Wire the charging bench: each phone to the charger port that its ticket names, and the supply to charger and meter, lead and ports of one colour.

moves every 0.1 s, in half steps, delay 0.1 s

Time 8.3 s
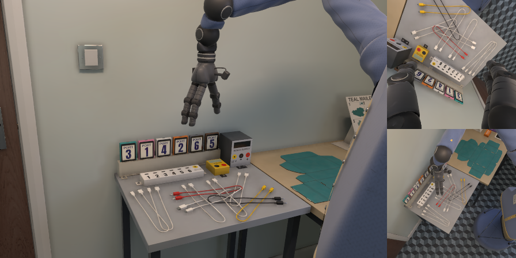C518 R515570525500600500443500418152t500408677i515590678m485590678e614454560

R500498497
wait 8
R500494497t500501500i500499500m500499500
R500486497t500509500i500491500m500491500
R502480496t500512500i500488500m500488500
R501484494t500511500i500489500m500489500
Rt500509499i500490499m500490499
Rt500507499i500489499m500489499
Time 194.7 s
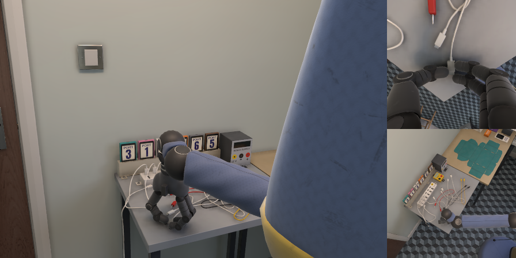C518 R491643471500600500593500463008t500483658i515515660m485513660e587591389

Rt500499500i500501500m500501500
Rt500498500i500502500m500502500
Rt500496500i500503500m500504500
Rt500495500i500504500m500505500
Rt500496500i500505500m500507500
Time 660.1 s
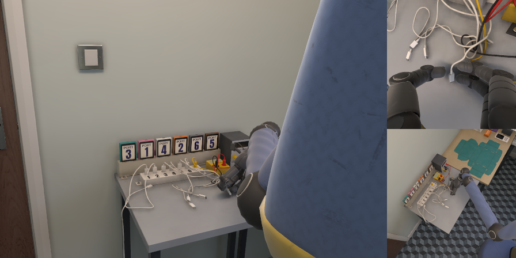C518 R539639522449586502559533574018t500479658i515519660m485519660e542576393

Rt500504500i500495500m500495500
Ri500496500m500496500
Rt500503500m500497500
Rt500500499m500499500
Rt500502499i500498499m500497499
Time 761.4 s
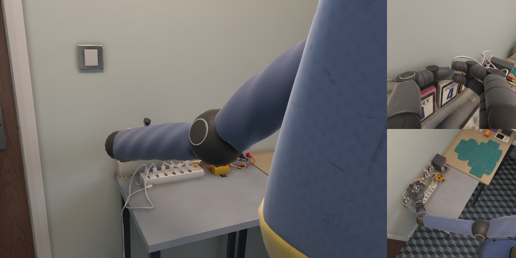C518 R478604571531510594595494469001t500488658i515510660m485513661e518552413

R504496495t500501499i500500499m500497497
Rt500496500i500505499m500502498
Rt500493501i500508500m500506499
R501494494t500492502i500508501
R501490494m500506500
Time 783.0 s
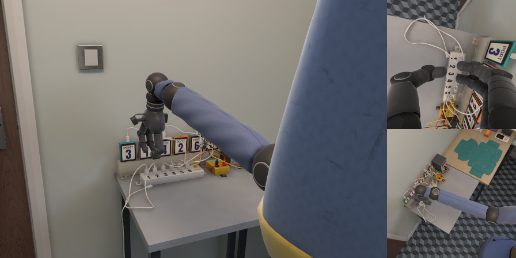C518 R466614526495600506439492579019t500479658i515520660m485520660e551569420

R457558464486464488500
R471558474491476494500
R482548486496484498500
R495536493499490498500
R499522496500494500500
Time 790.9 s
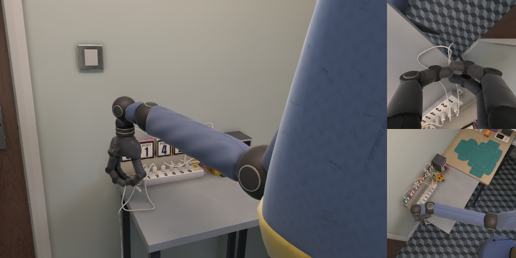C518 R453627503500600501410500544000t500492659i515505660m485504660e545570412

R517498500500506500500
R534500503500510500500
R546500506500514500500
R559500510500518500500
R566504510500520500500
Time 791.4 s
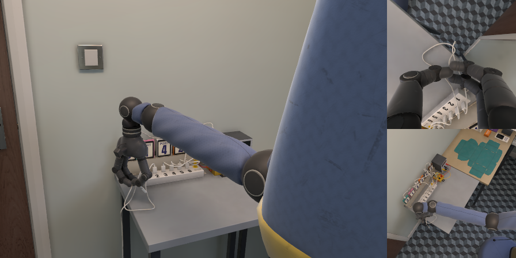C518 R462628505500600500415500553000t500492659i515505660m485504660e550574409

R569510507500522500500
R569514507499522498500
R568520506499522498500
R567522504502522499500
R562524500502520499500
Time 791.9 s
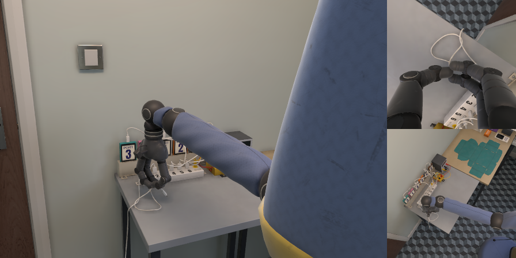C518 R480632507499600500428500569000t500492659i515505660m485504660e560580405

R554524501502516499500
R547524501500512500500
R540524501499510498500
R529520499499508498500
R523516498502506499500
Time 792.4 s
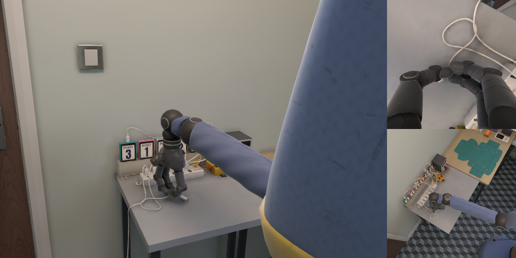C518 R492639508500600500436500577000t500492659i515505660m485504660e567583402

R518512497
R510506497500502500500
R503500498
R500498497
hold
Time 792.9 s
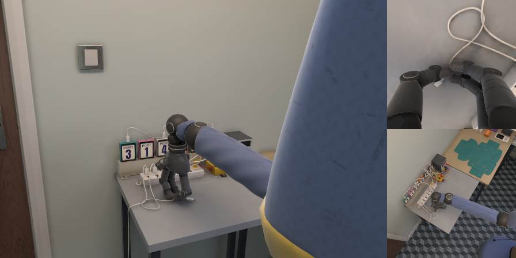C518 R494641508500600500437500578000t500492659i515505660m485504660e569584401

hold
hold
hold
hold
hold
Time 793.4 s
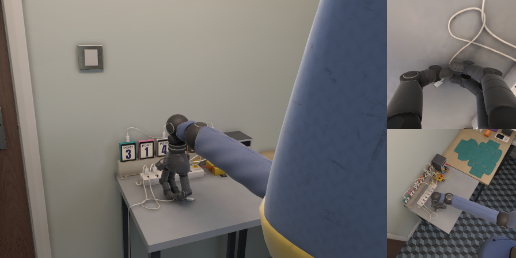C518 R494641508500600500437500578000t500492659i515505660m485504660e569584401

R500498497
R500500497t500503497i500499498m500498498
Rt500495499i500507500m500507500
Rt500488499i500513500m500514500
R499486498t500486502i500514501m500515501
R502474499500504500500t500491501
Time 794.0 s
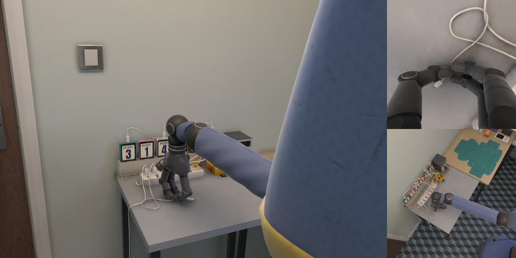C518 R494642508500600500437500578005t500485658i515513659m485512660e569584401

R513464498500520500500
R530462498500542500500
R553466499502566499500
R569474500502580499500
R569484500500576500500
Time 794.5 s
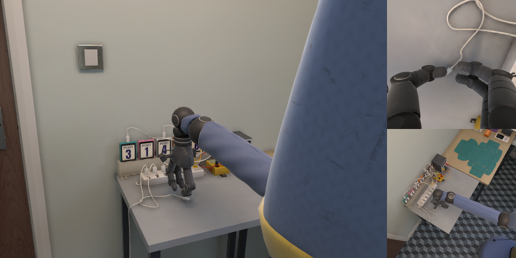C518 R502634508500600500469500595018t500479659i515520660m485520660e574586398

R554488501500564500500
R530492498499538498500
hold
hold
hold
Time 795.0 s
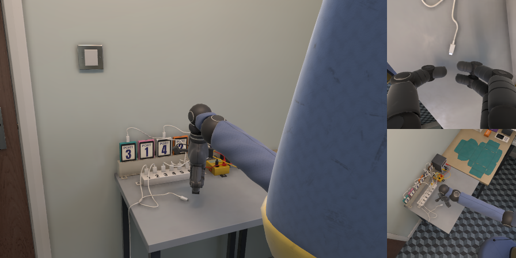C518 R512632508500600500506500600018t500479659i515520660m485520660e579587397

hold
R483504500502508499500
R462510502502516499500
R446520504502520499500
R442526505500520500500
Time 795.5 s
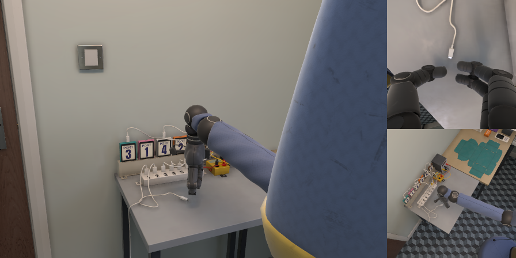C518 R507634509500600500513500599018t500479659i515520660m485520660e577585401

R454530501500516500500
R471526501501512502500
R490524497
R498516497
R500510497
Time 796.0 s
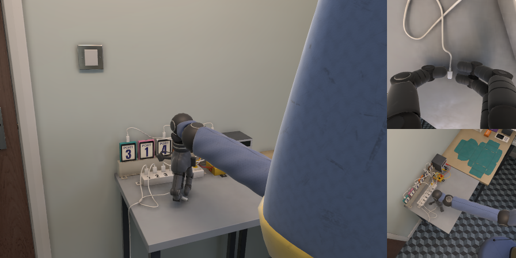C518 R498642510500600500524500597018t500479659i515520660m485520660e573584402

R499504498
R499500498
R500498497
hold
hold
hold
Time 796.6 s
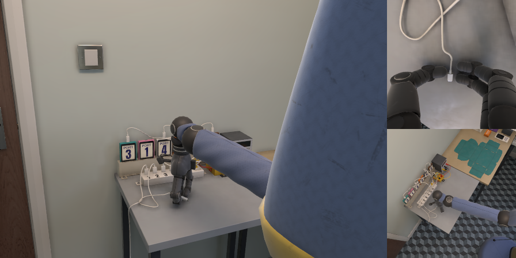C518 R498643510500600500524500597018t500479659i515520660m485520660e573584402

R500498497
R502500496502502499500
R502502496
hold
R500504497t500506500i500495500m500495500
R500502497
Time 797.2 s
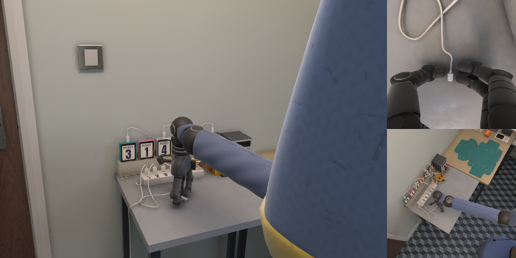C518 R498644510500600501525499597016t500480658i515519660m485519660e573584402

hold
Rt500499500i500501500m500500501
Rt500501499i500499499m500498499
Rt500505497i500496498m500495498
Rt500508496i500493497m500493497
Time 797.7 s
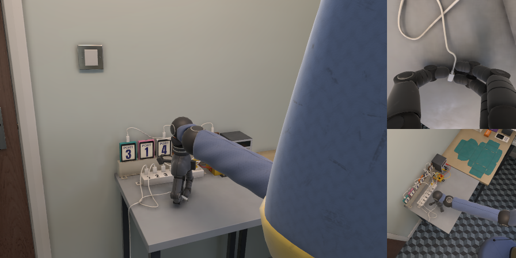C518 R498644510500600501525499597007t500485657i515515659m485515659e573584402

hold
R502500496t500507497i500494498m500493498
R502502496
hold
Rt500507497
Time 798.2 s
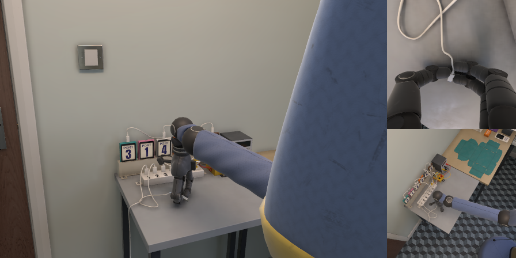C518 R499644510501600501525499597003t500487657i515511658m485514659e573584402

hold
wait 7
R500496497
R502490499501502502500
R504474502505506504500t500508496i500495498m500492497
R506458505509510506500
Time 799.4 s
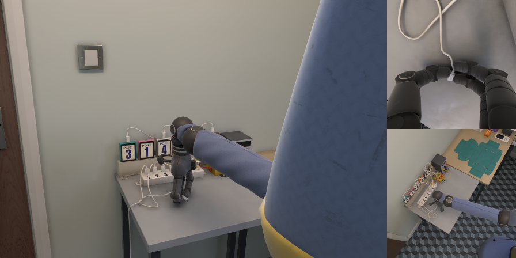C518 R499642510499600502527498596003t500487657i515511658m485514660e574585402

R508442511516516508500
R508434519523520511500
R508428529528524515500i500495498
R509430533531526520500
R507430534534526520500
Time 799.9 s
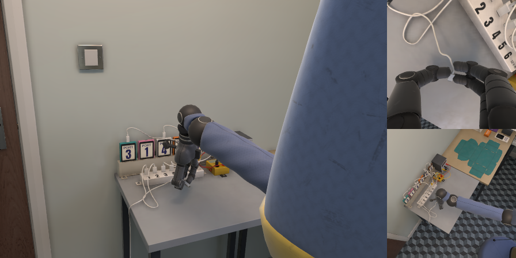C518 R501625517490597524545483588003t500487657i515511658m485514660e583587399

R504432534534524520500
R504432537535524522500
R506434535535522522500
R504436537535520522500
R503438542535518522500
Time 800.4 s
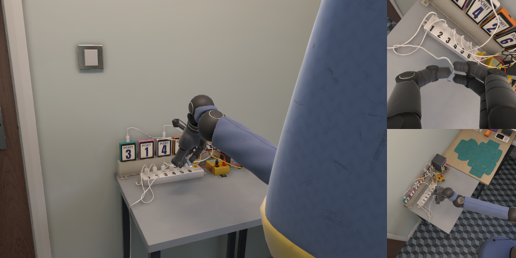C518 R502610527482584551564471571002t500487657i515511658m485514660e595589398

R501446546533514523500e507506483
R501448553531510522500
R500454559529508524500
R498458563529506524500
R498460566527504525500e474502481
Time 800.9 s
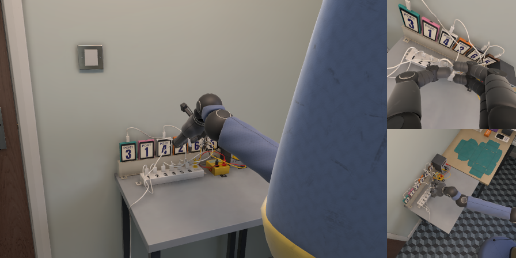C518 R502596542473563573577468555002t500487657i515511658m485514660e592590392

R499460567526502526500e478500493
R497468568521502527500e479496508
R493478569519500523500
R487488571516500518500
R482500572510498515500
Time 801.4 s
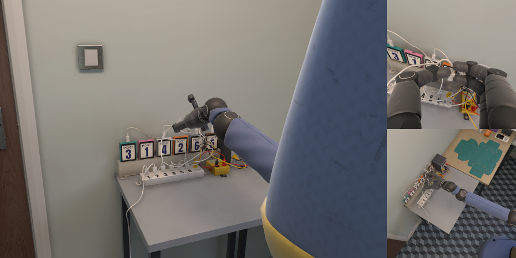C518 R501588560464541584584476548002t500487657i515511658m485514660e587589395

R480512566507498510500
R481524556
R483532542501500502500
R484534529
R487532516501500502500
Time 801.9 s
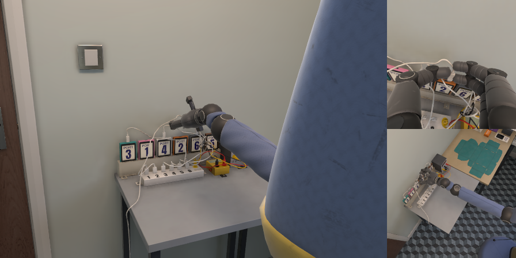C518 R496595577462535585586479547002t500487657i515511658m485514660e581585404

R491524511
R493516507501500502500
R495506506
hold
hold
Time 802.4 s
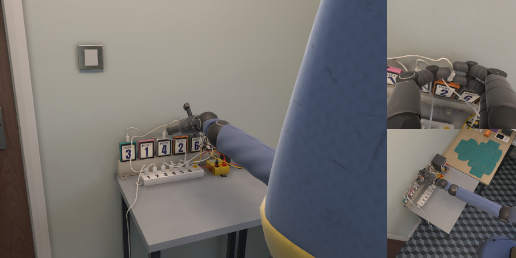C518 R494599580461534586586480547002t500487657i515511658m485514660e579584406

R500498497
R500498497
hold
hold
R500500497503502500500
R499502498504504502500e499498506
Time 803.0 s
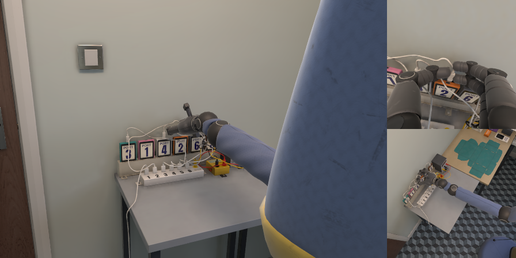C518 R494599580462534586586480547002t500487657i515511658m485514660e579584406

R499506498504506502500
R500506500503506500500
R497506500503506500500
R497504500504506502500
hold
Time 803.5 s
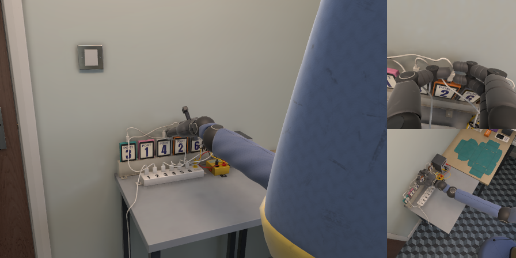C518 R494602580465531589589480542002t500487657i515511658m485514660e577584406

hold
hold
hold
hold
R500498497
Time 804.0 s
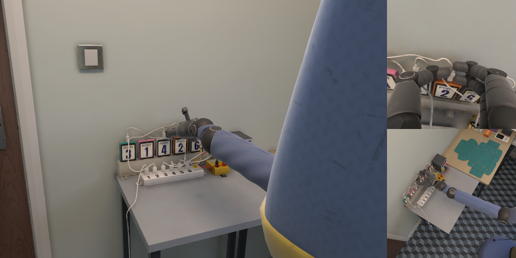C518 R494602580466530589589480541002t500487657i515511658m485514660e577584405

hold
R500500497
hold
R500500497
R500500497
hold
R500500497
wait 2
R500498497
R502494496
hold
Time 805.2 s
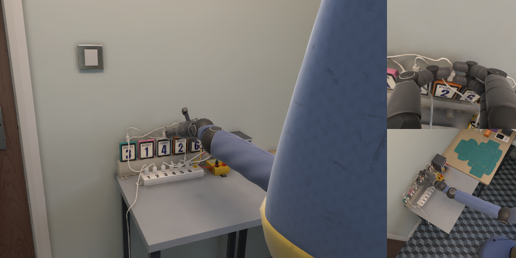C518 R494602580466530589589480541002t500487657i515511658m485514660e577584405

R502496496t500507497i500496499
R500500497
R500502497
R500496497t500508495i500495498m500491496
hold
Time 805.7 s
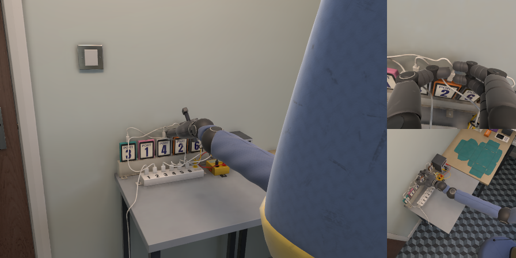C518 R494602580466530589589480541002t500487658i515511658m485514660e577584405

hold
Ri500495498
hold
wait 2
R500500497
R499504498
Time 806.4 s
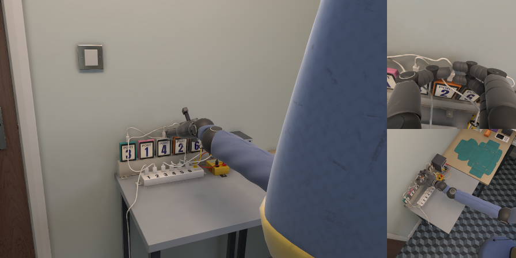C518 R494602580466530589589480541002t500487658i515510658m485513660e577584405

R499508498
R500510497
hold
R500508497
hold
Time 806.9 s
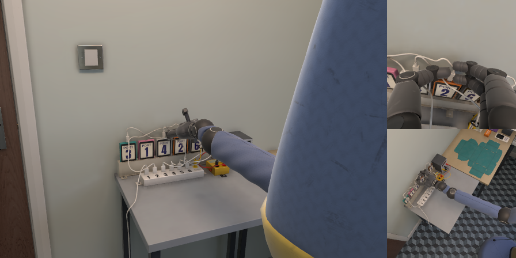C518 R494603580466530589589480541002t500488658i515510658m485513660e577584405

R500510497
hold
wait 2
R499510496t500511494i500493497m500489495
R499514496i500492497
R499516496m500488494
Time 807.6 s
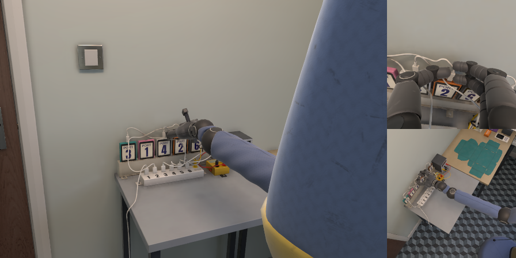C518 R494603580466530589589480541002t500488657i515510658m485514660e577584405

R498514497
R499516496
R500516497
R500518497
R500520497
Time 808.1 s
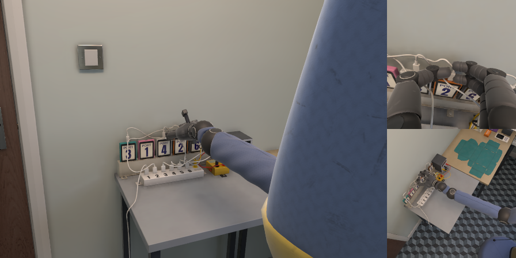C518 R494604580466530589589480541001t500488657i515510658m485514660e576584406

hold
hold
R500510497
R500502497i500493497
R500500497500500500500t500506496i500497499m500492496
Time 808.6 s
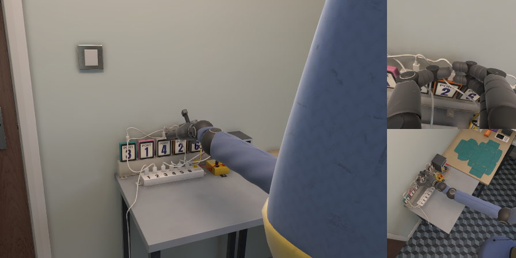C518 R494604580466530589589479541001t500488657i515509658m485514660e576584406

Rt500498499i500504501m500500498
Rt500492501i500509502m500505500
Rt500491501i500510502m500506500
Rt500492502i500509502m500506501
Rt500494501i500505501m500503500
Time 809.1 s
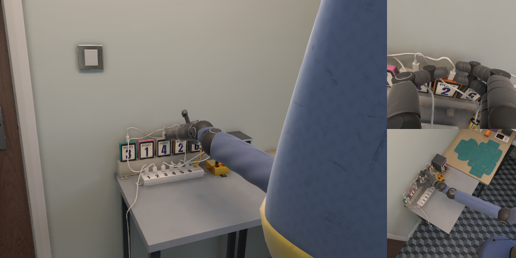C518 R494604580466531589589479541019t500479658i515520660m485520660e576584405

Ri500501500m500501500
Ri500499500m500499500
hold
R501494494t500500501
R501492492t500501501
R503492490t500502500
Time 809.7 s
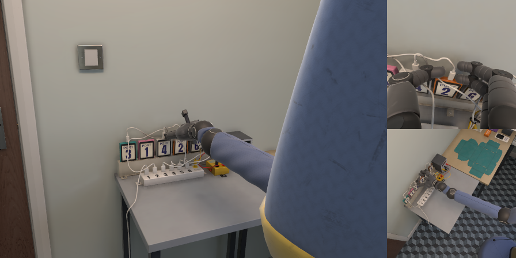C518 R494604580466530589589479541021t500476659i515520660m485519660e577584404

R505490487t500502499
R508488480t500502499
R508488477
R508486477
R506488484
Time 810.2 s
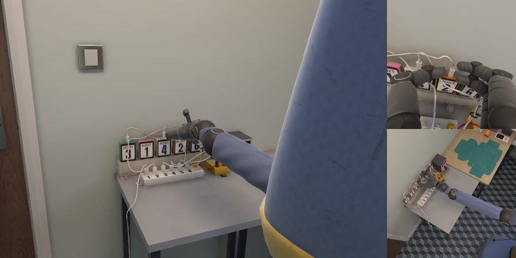C518 R496602575466530589589479541018t500479658i515520660m485519660e579586400

hold
hold
hold
hold
R501496492
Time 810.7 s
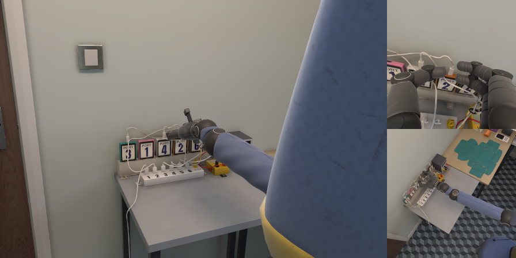C518 R496601575466530589589479541018t500479658i515520660m485519660e579586400

R504496485
R509496474
R513492464496500501500
R520490449485496506500
R523490439471494511500e517512468
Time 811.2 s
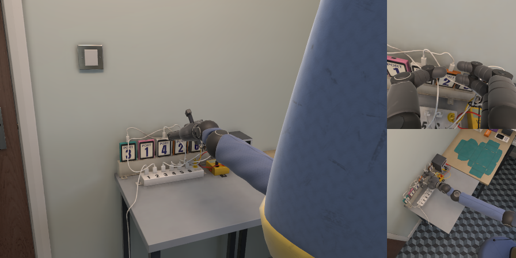C518 R498601569465532588589481542018t500479658i515520660m485519660e581589393

R523490432450492513500
R516492430437494511500
R501494428429498504500
R479500426429502497500
R454504425435508488500
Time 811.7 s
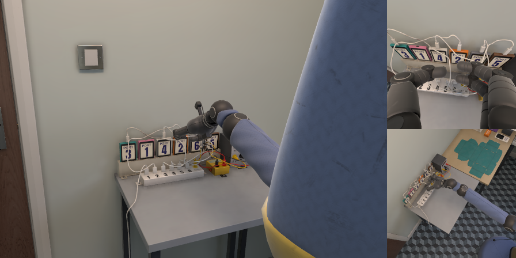C518 R501601550459566563588511546018t500479658i515520660m485519660e570587390

R435508423439514480500
R427510422443520475500
R424512421446524472500
R424516421453524472500
R424520421458522476500
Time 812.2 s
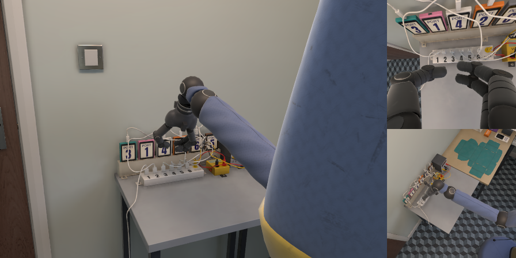C518 R485606530481594527596513524018t500479658i515520660m485519660e566580410

R423526420466518480500
R423530420472516485500
R428538423480514490500
R436544430485512493500
R452552446491508494500
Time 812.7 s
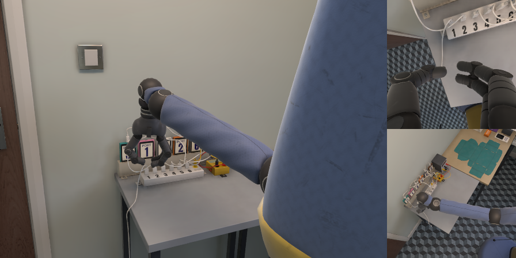C518 R466615510497600504600502507018t500479658i515520660m485519660e555574414

R466554463495506496500
R482554478496506498500
R492548489
R499534496
R500522497
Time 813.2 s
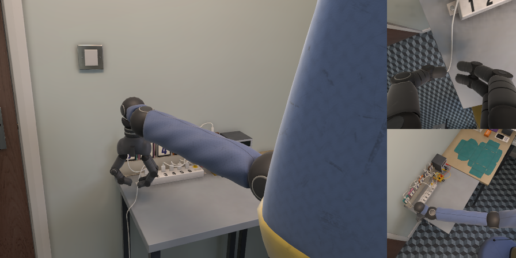C518 R460630503500600500600500502018t500479658i515520660m485519660e551573411

R500508497
hold
hold
hold
hold
R500512507
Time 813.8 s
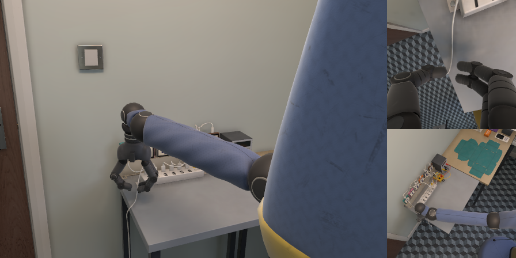C518 R460632503500600500600500502018t500479658i515520660m485519660e551574410

R500530517500502500500
R498542518
R499544513
R501534504
R502520499
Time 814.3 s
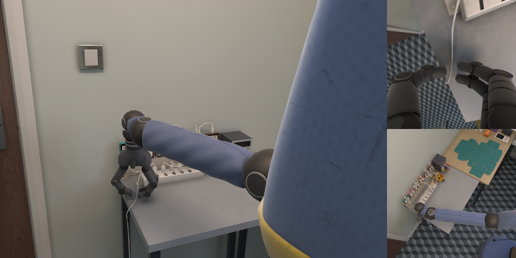C518 R459642507500600499600500501018t500479658i515520660m485519660e547572411

hold
hold
R500496500
hold
Rt500504500i500496500m500496500
